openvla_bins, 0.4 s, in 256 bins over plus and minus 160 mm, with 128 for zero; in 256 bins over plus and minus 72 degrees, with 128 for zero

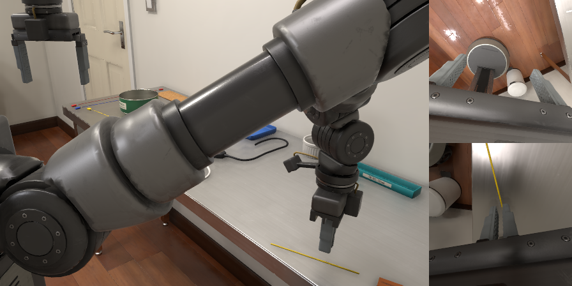R 204 181 685, 0 92 39, 49 -34 80, 9. L -317 -131 749, 0 92 39, 99 4 -10, 110. Camera 484, 0 -92 -40

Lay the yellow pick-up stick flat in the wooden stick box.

128 142 134 128 128 128 46 128 128 128 128 128 128 255
